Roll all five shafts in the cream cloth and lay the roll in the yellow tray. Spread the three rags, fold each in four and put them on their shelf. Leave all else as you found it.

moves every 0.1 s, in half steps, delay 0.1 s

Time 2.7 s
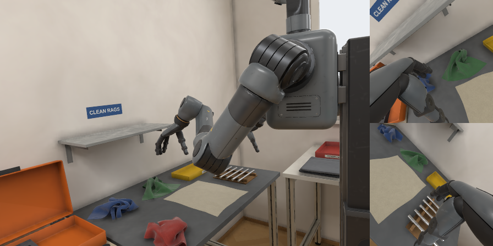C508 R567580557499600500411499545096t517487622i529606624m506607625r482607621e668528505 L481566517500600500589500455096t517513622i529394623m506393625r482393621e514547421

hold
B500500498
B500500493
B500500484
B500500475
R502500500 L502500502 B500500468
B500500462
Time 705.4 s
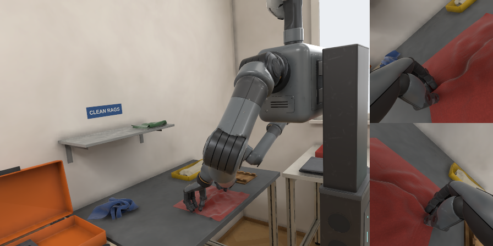C508 R535622541500600500422500562003t516535625i524555625m506553625r487552621e624544576 L501623499500600501578501437006t516466624i524443625m506445624r487447621e520540400

R500508504t500500499i499494500m500494499 Lt500495500i500505500m500504501r500505500
R500510502i499493499m500498499 L498508498t501494500i500505500m500504501
Rt502517496i499493497m500496498 Lt501492499i499506499m500505500
Rt503528490i499489494m500494496 Lt500495499m500501500
Rt505536484i499484492m500491495 Lt502483495i499508497m500504498
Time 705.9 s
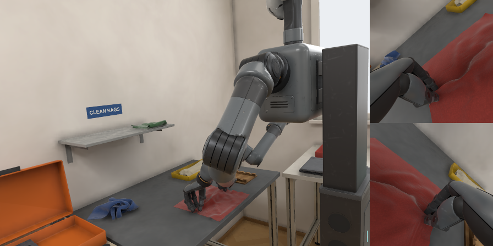C508 R534622541500600500422500562000t516537624i524551625m506551625r487548621e624544576 L501623499500600501578501437001t516466625i524448625m506449625r487452621e520540400

Lt503471489i499514494m500508496
Lt505464483i499518491m500511494
R500510504
L500508498
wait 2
L498510498
hold
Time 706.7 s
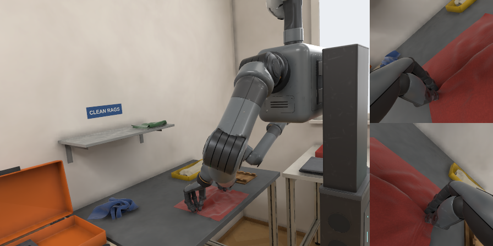C508 R534622541500600500422500562000t515538624i524551625m506551625r487548621e624544576 L501623499499600501578501437000t517463624i524449625m506449625r487452621e520540400

hold
hold
L500508498
hold
hold
L498510498
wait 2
R500490502 L498490498
R500470502 L498470500
R496448502500502500500 L498448504
R498434500e501478518 L500434502
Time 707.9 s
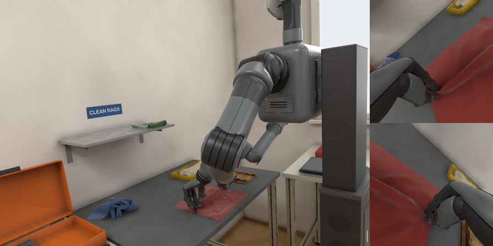C508 R534614542500600500422500563000t515539624i524551625m506551625r487548621e625542578 L501615499500600500578500437000t516463624i524449625m506450624r487452621e519538398

R502430498e499474522 L502430500498498500500
R500432502500498500500 L502432502
R498434504 L502432504500498500500
R498434506500498498500 L504434504500496500500e482476495
R497434512500494498500 L510434504500494500500
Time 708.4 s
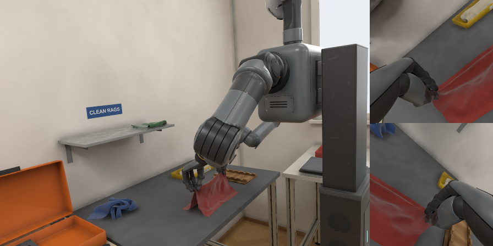C508 R534597542500600500421500562000t515539624i524551625m506551625r487548621e625536583 L501598500500600500579500439000t516463624i524449625m506450624r487452621e514531396

R497440518500488500500 L514438507500490500500
R495456524500482500500 L522456509498484500500
R495476530500480500500 L529474513498478500500
R493488534498478500500e517458525 L531486515500476500500
R492492536498476500500 L531492513500476500500
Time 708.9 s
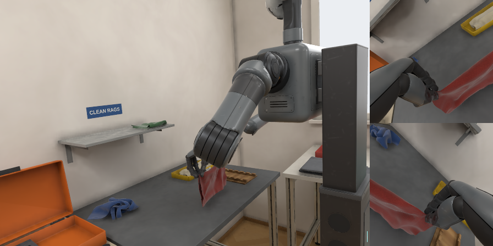C508 R533587549501600500412501548000t515539624i524551625m506551625r487548621e629526590 L508587503500600500588500453000t516463624i524449625m506450624r487452621e516538401

R493494534500476500500 L532496511500478500500
R493496532500478500500 L531496513500478500500
R493496530500478500500 L531498515498476500500
R493500530500476502500 L531502517498476500500
R491502528498476502500 L531504517500476500500m500509495e522538547
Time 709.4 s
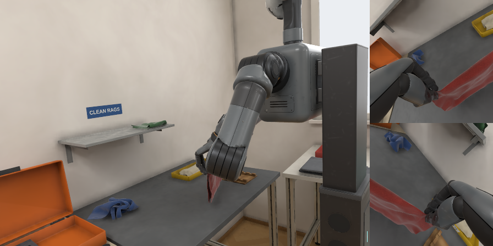C508 R531586558501600500404500527000t515539624i524551625m506551625r487548621e633517593 L517586506500600500596500473000t516462624i524448625m506450624r487452621e524551412

R491502526498478500500 L531504517500476500500
R491502526500478500500 L533504517500478500500
R491502526500476500500 L531502517500478500500
R493504522500480500500 L525502513498480500500
R495502516500486500500 L522502511498486500500e535518528
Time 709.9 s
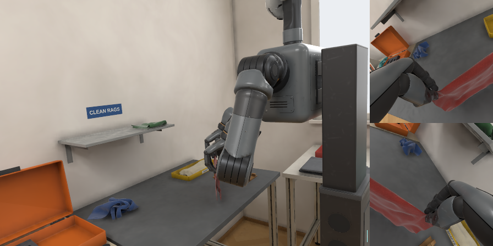C508 R528587564501600500400501506000t515539624i524551625m506551625r487548621e633511596 L525587511500600500600500495000t516462624i524448625m506450624r487452621e531559424

L512502507500492500500e526510511
R498498502500498500500 Le510504502
hold
hold
hold
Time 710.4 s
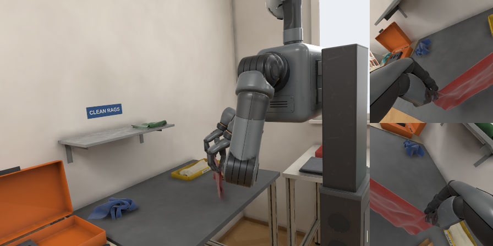C508 R528587565501600500400501503000t515539624i524551625m506551625r487548621e632510596 L526587512500600500600500498000t516462624i524448625m506450624r487452621e535560426

hold
hold
hold
hold
hold
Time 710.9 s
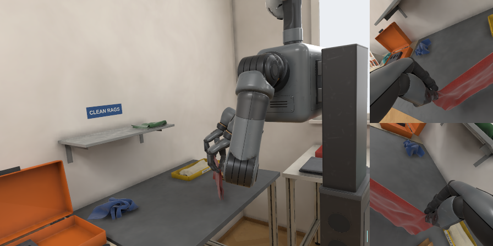C508 R528587565501600500400501503000t515539624i524551625m506551625r487548621e632510596 L526587512500600500600500498000t516462624i524448625m506450624r487452621e535560426

hold
hold
hold
hold
R492512498500500498500 L492512500500502496500
R480526497500500496500 L482526499500502494500
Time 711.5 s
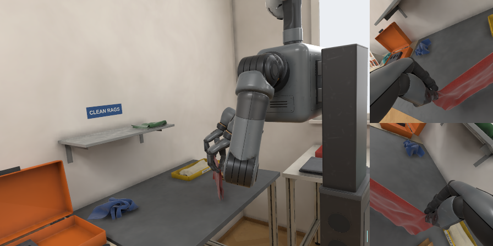C508 R527588565501600500400501503000t515539624i524551625m506551625r487548621e631510596 L526588512501600500600499497000t516462624i524448625m506450624r487452621e534560425

R468530499500500492500 L470530499500500492500
R462526500500498490500e444504498 L462528500501500488500
R458522500499498488500e440496497 L458524500501500486500
R456520500499500488500e438498493 L458522502501500488500
R456520500501502488500 L458522502501500488500
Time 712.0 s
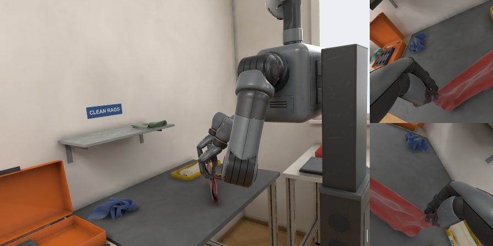C508 R516596565512599499401512502000t515539624i524551625m506551625r487548621e616512594 L515596512513599500599487497000t516462624i524448625m506450624r487452621e532559422

R458522502501500486500 L458522500501500488500
R460524502499500486500 L458524500501500486500
R460524500501500488500 L460526500499500486500
R460526500501500488500 L462528502499500486500
R462530500501500486500 L464530502501500486500e484494503
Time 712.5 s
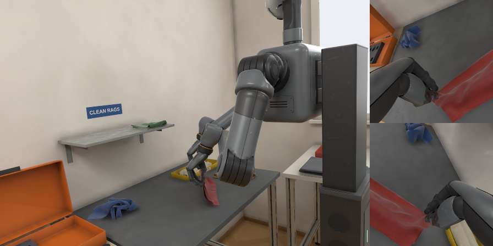C508 R507602566524597499403524502000t515539624i524551625m506551625r487548621e599514589 L505603512525597499597475497000t516462624i524448625m506450624r487452621e529558422

R464530500501500486500 L464530502501500488500
R464530500501500486500 L464530500501500488500
R464530502501500488500 L464532500501500486500
R464530502499500488500 L464532500501500486500
R464532500499500486500 L464532500501500486500
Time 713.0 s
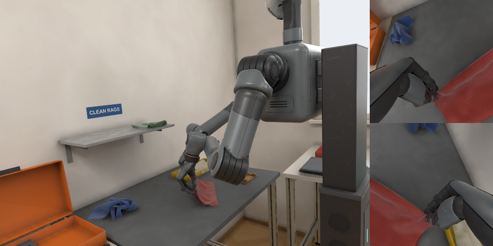C508 R497611566537593499407537502000t515539624i524551625m506551625r487548621e583518576 L496611513538593499593462497000t516462624i524448625m506450624r487452621e526557424

R464530500501500488500 L466530501499500488500
R470526501502500490500 L470526501498500490500
R476520503502500492500 L476522501500500490500
R488512501500502494500 L486514499
R496504502
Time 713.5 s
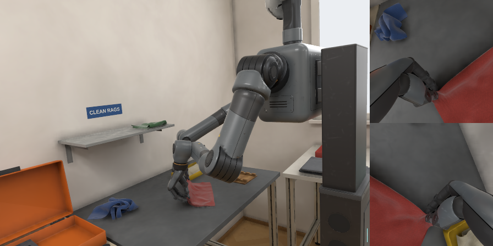C508 R490617565546589498411546502000t515539624i524551625m506551625r487548621e569523554 L489618513547588499588453497000t516462624i524448625m506450624r487452621e523556428

R500500504502500500500m500489494
hold
hold
hold
hold
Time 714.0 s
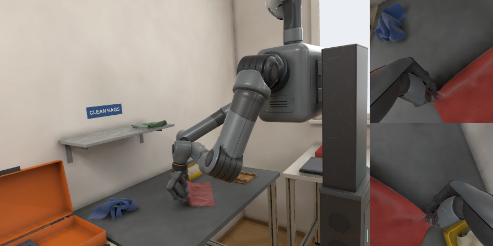C508 R490617566546589499411546502000t515539624i524551625m506551625r487548621e568523553 L489618513546589499589454497000t516462624i524448625m506450624r487452621e523556428

Rt506530486i499484492m500490495 L500500500t504469486i499517492m500508496r500499500
Rt504517493i500495497m500498497r499506500 Lt502482492i499507496m500501498r499494500
Rt502499499i501508500m500509500r499512500 Lt501500498i501492500m500490499r499484502
Rt502489500i501511500m500513500r499515500 Lt500509500i501488500m500489500r499488500
Rt502486501i501512500m500512500 Lt500512501i501488500m500487501r499493499
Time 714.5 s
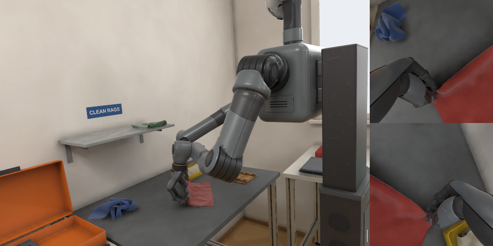C508 R490617566546589499411546502004t517538623i524558624m506560625r486559621e568523553 L489618513546589499589454497005t517463622i525441625m506442624r486440622e523556428

Rm500506500r499506500 Lt500510501m500492501r500495499
Rt500496500i500503500 Lt500503500i500498500m500497500
hold
hold
L500498500
R498496500 L498496500
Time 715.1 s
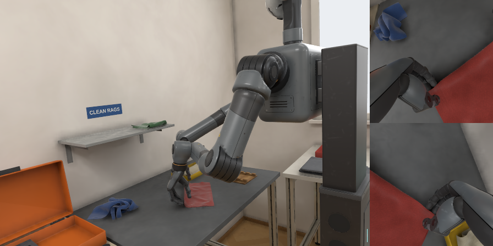C508 R490617566546589499411546502021t517528623i525565625m506566625r486565621e568523553 L489618513546589499589454497020t517471623i525435625m506435624r486435621e523556428

R496492500 L496494500
R494488500 L494488500
R492482500 L492482500
R492480500 L492480500
R496488502 L496488500
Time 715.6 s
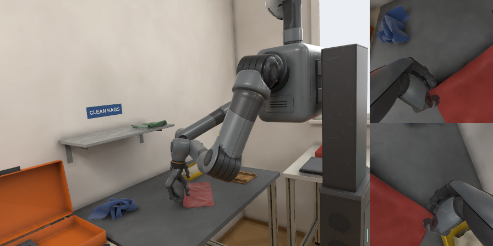C508 R488613566546589499411546502021t517528623i525565625m506566625r486565621e568521553 L487614513546589499589454497020t517471623i525435625m506435624r486435621e522556428

hold
hold
hold
R502492500500504504500t500495500i500505500m500505500r499506500 L500496502500506502500t500505500i500495500m500495500r500495500
R510486500502506508500t500490500i501511500m500510500r499510500 L498492504500514504500t500511500i501490500m500490500r499490500
R522478501501510512500t500490500i501511500m500510500r499510500e550474596 L498488508502520508500t500511500i501489500m500489500r499490500
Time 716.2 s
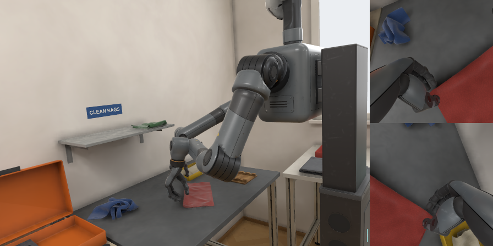C508 R488612566544590498410544504026t517525623i525568625m506569625r486568621e572520562 L487613513545589497589454494025t517474623i525432625m506432624r486432621e521555428

R528472499499514516500r499507500 L498484510502524510500r499493500
R530466497499516516500 L498482510501526512500
R532468491501516516500 L498482508503528512500
R532476489501518514500 L496482508504528510500
R534486489501520512500 L498484510504528510500e480484489
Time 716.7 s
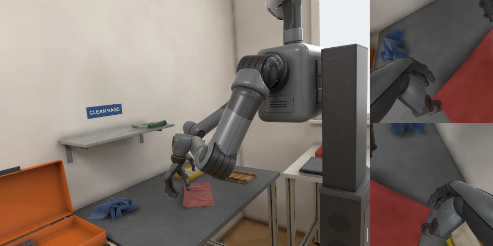C508 R496604565530595495406531517043t517517623i526577625m506577625r485577621e587513582 L486609515535593489589464472044t517483623i526423625m506423624r485423621e517553426

R536492492502522510500 L498486510504528510500
R536498492502524508500 L499490512506530508500
R534498489502524506500 L503494516506530508500
R536498490502522506500 L505498518506528508500
R536498490504522506500 L507500520506528506500
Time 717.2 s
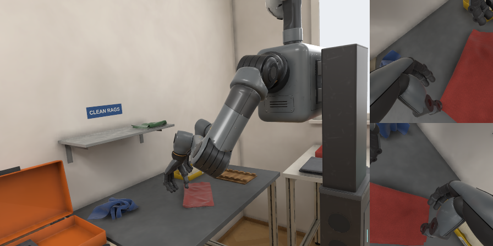C508 R505602563520598491410522538043t517517623i526577625m506577625r485577621e598516588 L485606519522596485580473447044t517483623i526423625m506423624r485423621e513549424

R536498492504524506500e530508509 L509502520506528506500
R534496489504524506500 L509502520506530506500
R534498489504524506500 L507502518506530506500
R536498490504522506500 L505500518508528504500
R536498490506522506500 L507502518508528504500
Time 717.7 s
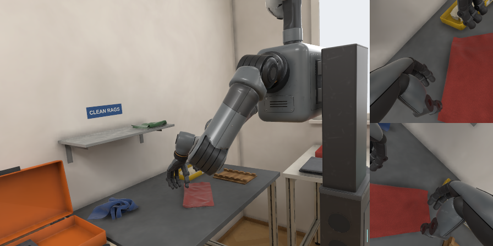C508 R515601560511599491420514558043t517517623i526577625m506577625r485577621e607519589 L487607524512598485564481425044t517483623i526423625m506423624r485423621e511547424

R536498492506524506500 L507502520508530504500
R534498489506524504500 L507502520508530504500
R534498489506522504500 L507502518508528504500
R534498489506522504500e512512499 L505500518508528502500
R536498490508524504500e510512496 L505500518508528502500
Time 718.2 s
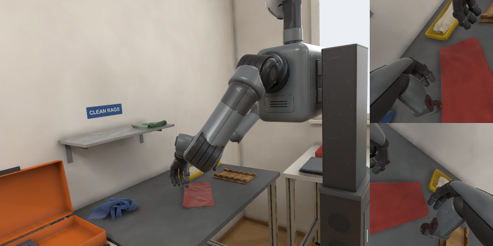C508 R524600558504600495434506575043t517517623i526577625m506577625r485577621e612523589 L488608530505599490541488410044t517483623i526423625m506423624r485423621e507545424

R534498489508524504500e510516494 L507502518508528502500
R531500485506522502500 L507502520508530502500
R527500483504524502500 L505502518508530502500
R521502481502524502500 L505504518510528500500
R517504477500524500500 L507512518508528500500
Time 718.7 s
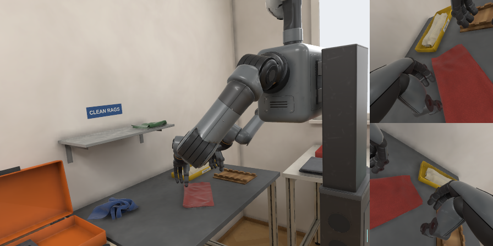C508 R533600554499600500453500588043t517517623i526577625m506577625r485577621e614529586 L490608535500600496514496401044t517483623i526423625m506423624r485423621e503542426

R515506477500522498500 L507536518506522500500
R513504481500520498500 L505558518504514500500
R509504486500516500500 L505558514502508500500
R504502490500510500500 L504542508500504500500
R502500494500506500500 L502520502
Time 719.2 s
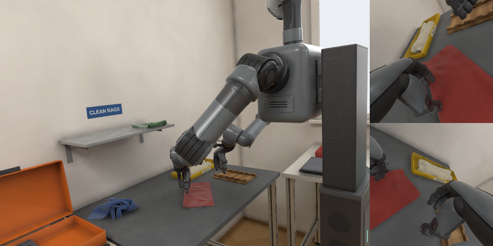C508 R536601549500600499470500595043t517517623i526577625m506577625r485577621e612535582 L491620540500600500499500400044t517483623i526423625m506423624r485423621e503544433

R502500498
hold
hold
L498502500
L498508500
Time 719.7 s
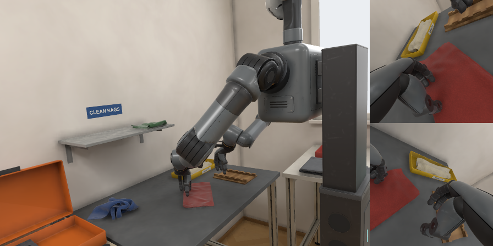C508 R536601549500600500471500596043t517517623i526577625m506577625r485577621e612535582 L491621540500600500499500400044t517483623i526423625m506423624r485423621e503544433

L498514500
L498514500
L500512500
L500512498
hold
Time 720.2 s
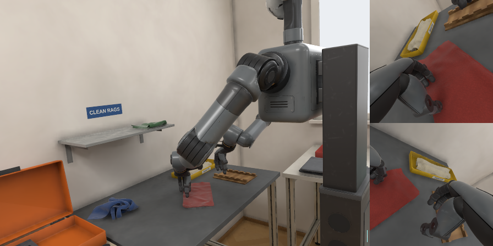C508 R536601549500600500471500596043t517517623i526577625m506577625r485577621e612535582 L491623540500600500499500400044t517484623i526424624m506423624r485423621e504544434

hold
L500510498
Lm500499501
hold
Lt500498501i500498501
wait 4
L500510498t500498499m500499500
Lt500495499i500503500m500503500r500503500
Lt500494500i499506500m500505500r500506500
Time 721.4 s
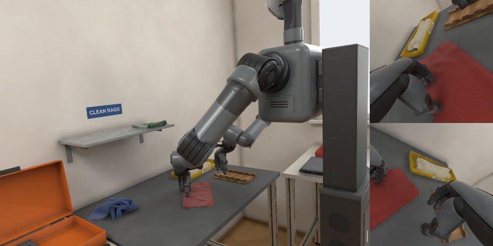C508 R536601549500600500471500596043t517517623i526577625m506577625r485577621e612535582 L491623540500600500499500400043t517483624i526423625m506423625r485423621e504544434

L500508496t500495500i499506500m500505500
Lt500496500i499507500m500505500r501506500
L500510496t500495500i499507500m500505500r501506500
Lt500495500i499507500m500505500r501506500
Lt500495500i499508499m500505500r501506500
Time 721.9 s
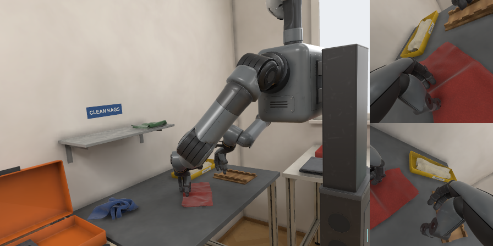C508 R536601549500600500471500596043t517517623i526577625m506577625r485577621e612535582 L491622541500600501499501400029t516477624i525432625m506431625r486433621e504544434

Lt501495500i499508499m500505500r501506500
Lt501495500i499507500m500505500r501506499
Lt501494500i500505500m500505500r501506499
Lt500494500i499506500m500505500r501506500
Lt500494500i499507500m500505500
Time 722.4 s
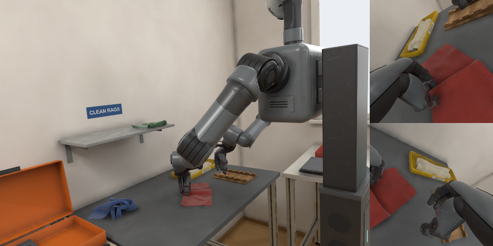C508 R536601549500600500471500596043t517517623i526577625m506577625r485577621e612535582 L491622541500600500499500400014t517471624i525441625m506439625r486442621e504544434

Lt500493500i499506500m500506500r500505500
Lt500492500i499508499m500506500r501506500
Lt500491499i499508498m500506500r500506500
Lt500496498m500506499r500505500
Lm500507499
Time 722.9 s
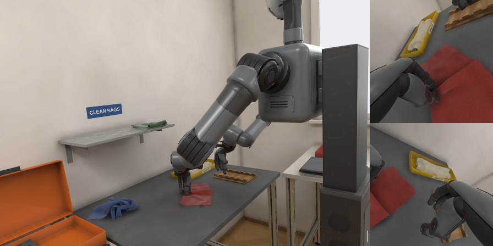C508 R536601549500600500471500596043t517517623i526577625m506577625r485577621e612535582 L491622540500600500499500400002t516466625i524449625m506447625r487451621e504544434

Lt502487496i500505498m500503498
Lt503474492i499510496m500504497
Lt505464486i499516493m500507496
Lt506464484i498519491m500509495
Lm500509495
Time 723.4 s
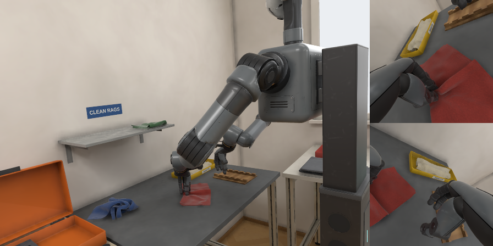C508 R536601549500600500471500596043t517517623i526577625m506577625r485577621e612535582 L491623540500600500499500400000t515464624i524450625m506448625r487453621e504544434

Lt506465484
hold
hold
hold
hold
L500510498
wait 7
Le486486503
Le476476505
R496502500t500501500i500498500m500499499r500498500 L500508498496500498500
R490506498500504500500e486500495 L500504498492500496500
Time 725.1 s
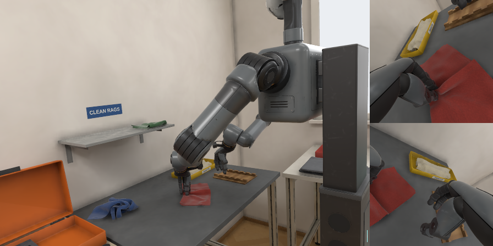C508 R536601549500600500471500596043t517517623i526577625m506577625r485577621e612535581 L491623540500600500499500400000t515464624i524449625m506447625r487453621e500541435

R484508493500508500500m500499500 L498500500486500495500
R478510489500510500500 L498494500482500497500
R476512489502512498500 L498492500480500497500e481482527
R476512489502512498500 L500492502480500495500
R474512489500512500500 L498492504480500497500
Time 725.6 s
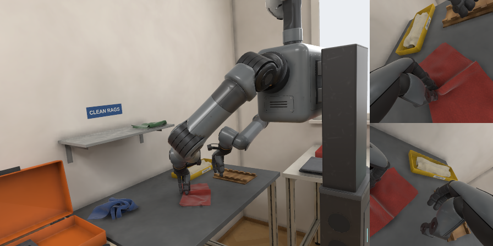C508 R530604546501600501481500598041t517518623i526575625m506575625r485576621e605538576 L490621540503599484499484401000t515463624i524450625m506447625r487453621e496537441

R472516489500512502500 L500496504482500497500
R473516487500510500500 L502498504482500497500
R473516487500510500500 L500498504480500497500
R473516487500510500500 L500498504480500497500
R473518487500508500500 L500500502480500497500e507502534
